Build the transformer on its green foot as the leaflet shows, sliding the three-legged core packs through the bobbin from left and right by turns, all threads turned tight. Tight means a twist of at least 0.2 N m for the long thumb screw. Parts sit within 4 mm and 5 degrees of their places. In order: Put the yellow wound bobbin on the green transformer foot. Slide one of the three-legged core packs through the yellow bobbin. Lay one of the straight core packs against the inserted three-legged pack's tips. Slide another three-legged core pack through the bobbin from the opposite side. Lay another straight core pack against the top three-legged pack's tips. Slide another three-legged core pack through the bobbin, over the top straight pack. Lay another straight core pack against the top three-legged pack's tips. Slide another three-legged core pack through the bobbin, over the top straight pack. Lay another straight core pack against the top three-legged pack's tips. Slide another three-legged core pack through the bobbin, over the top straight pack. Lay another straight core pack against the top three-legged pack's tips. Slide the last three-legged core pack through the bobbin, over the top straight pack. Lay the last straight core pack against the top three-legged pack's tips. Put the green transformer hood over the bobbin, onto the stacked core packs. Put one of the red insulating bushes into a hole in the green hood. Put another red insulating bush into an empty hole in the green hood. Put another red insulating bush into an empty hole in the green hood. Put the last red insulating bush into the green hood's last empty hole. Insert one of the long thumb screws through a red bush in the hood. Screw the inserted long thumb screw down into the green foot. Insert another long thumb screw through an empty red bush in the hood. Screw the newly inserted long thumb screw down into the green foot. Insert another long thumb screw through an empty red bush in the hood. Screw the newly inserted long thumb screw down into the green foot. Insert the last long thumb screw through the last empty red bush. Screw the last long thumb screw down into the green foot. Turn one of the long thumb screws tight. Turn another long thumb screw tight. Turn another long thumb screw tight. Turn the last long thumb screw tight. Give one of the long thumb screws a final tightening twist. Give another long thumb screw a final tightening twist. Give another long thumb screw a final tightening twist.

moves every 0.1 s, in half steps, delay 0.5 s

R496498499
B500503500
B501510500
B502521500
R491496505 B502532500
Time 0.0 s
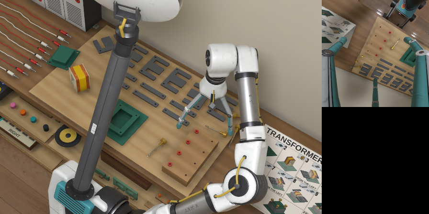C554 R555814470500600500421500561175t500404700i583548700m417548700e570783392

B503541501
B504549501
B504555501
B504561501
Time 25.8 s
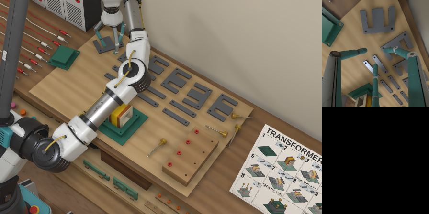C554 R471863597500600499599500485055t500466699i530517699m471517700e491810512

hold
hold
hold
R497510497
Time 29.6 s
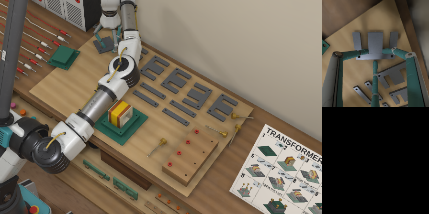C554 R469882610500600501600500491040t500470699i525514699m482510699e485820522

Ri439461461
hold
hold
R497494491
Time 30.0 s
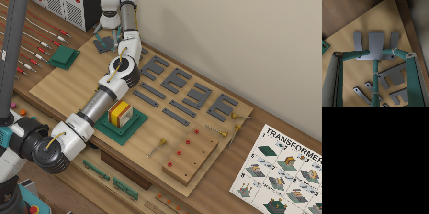C554 R469882610500600501600500491031t500476697i523515698m488508696e485821522

R496482482496504501500
R492464465498512501500
R488450451500526500500
R487454435500546500500
R488468426500562500500
R489482422500572500500i439460460m552469463
R489486422502576499500
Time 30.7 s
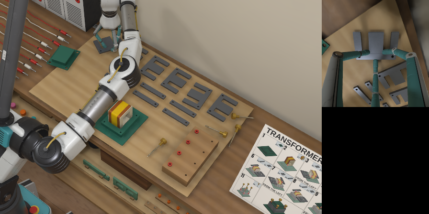C554 R469881609500600500600500490031t500476697i523515698m488508696e487819520

R486488420501578497500
R489488422501578497500e535484446
R489490422499578498500e530478444
R489490422500578500500
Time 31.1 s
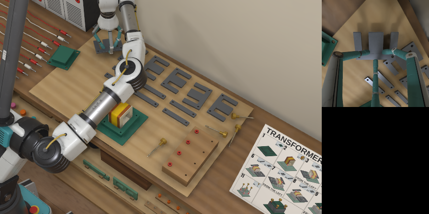C554 R467875598500600501593500463031t500476697i523515698m488508696e494815511

R487490422500578500500
R487490422499578498500
R489490422499578498500
R489488422501578497500i440459460m551469464
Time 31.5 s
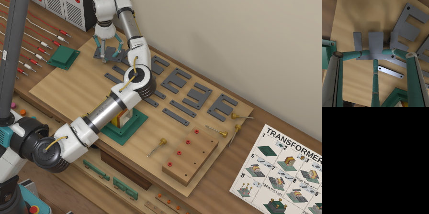C554 R466874584502600501567499425031t500476697i523515698m488508696e501811501

R489488422501578497500
R489490423499578496500e513476445
R489490423499578496500
R487490422499578496500
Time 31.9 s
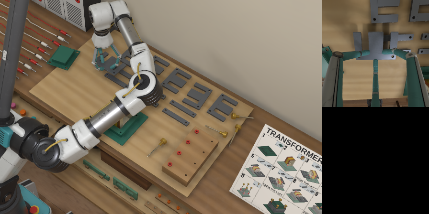C554 R464873570503600500526499403031t500476697i523515698m488508696e505807491

R489488422499578498500
R489488422497578499500
R489490423497578499500e506482443
R489490423497576497500
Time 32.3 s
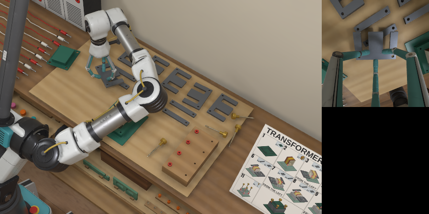C554 R463872557504600499479500402031t500475697i524514698m489508696e507803481

R491492429499570496500
R495496434497562497500e515510455
R505502452497542499500i439460459m550469465e518524466
R510506467497524499500e521532476
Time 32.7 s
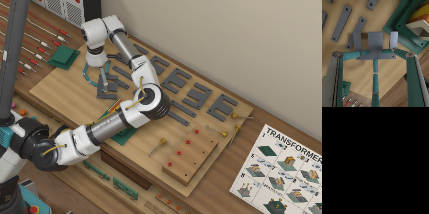C554 R461871543504600497437500422031t500475697i524514698m489508696e509800471

R509504482
hold
hold
hold
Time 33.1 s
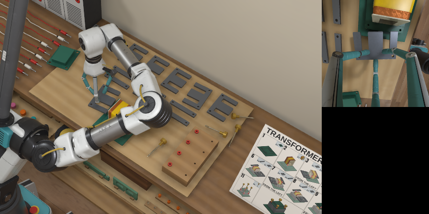C554 R460870531504600494411501454031t500475697i524514698m489508696e510800462

Rm549469466
R497498499
R497502499
R499506498501502497500
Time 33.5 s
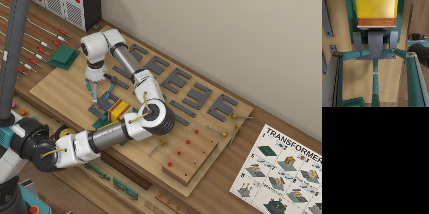C554 R462872527504600494408501460031t500475697i524514698m489507696e512802460

R499506498
R499506496501502496500
R499506496
R499506496
R501504496
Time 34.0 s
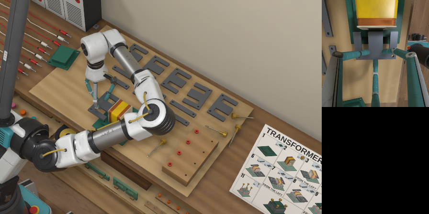C554 R462872527504600493409501460031t500475697i524514698m489507696e512802461

R504502494
R506498492
R506498492i439459458m548469467
R506496494
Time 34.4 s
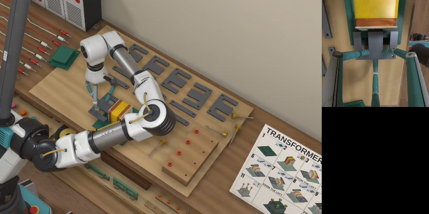C554 R463874527505600494408502461031t500475697i523514698m489507696e512803460

hold
hold
hold
hold
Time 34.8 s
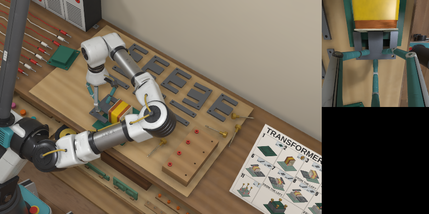C554 R464875526505600494408502461031t500475697i523514698m489507696e513804459

R503496495
R509496489m548470468
R522496478501502497500
R529494473502502499500
